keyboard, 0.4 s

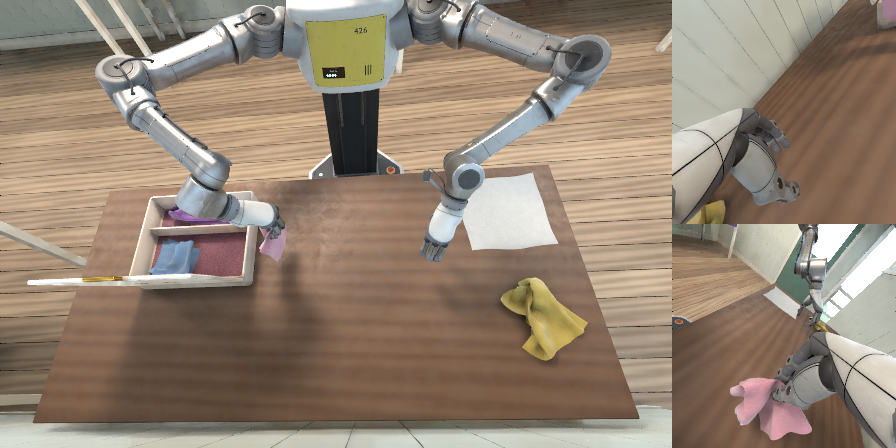R -249 806 394, 0 100 0, 100 0 1, 0, tips 17 41 136, 25 57 136, 7 56 137, -11 52 132. L 192 896 369, 0 100 0, 41 0 91, 53, tips 13 -17 134, 25 -85 135, 6 -86 136, -11 -86 132. Base. Camera 999, -8 89 44, 100 9 0

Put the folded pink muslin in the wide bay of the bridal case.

R> a18 f1 s1
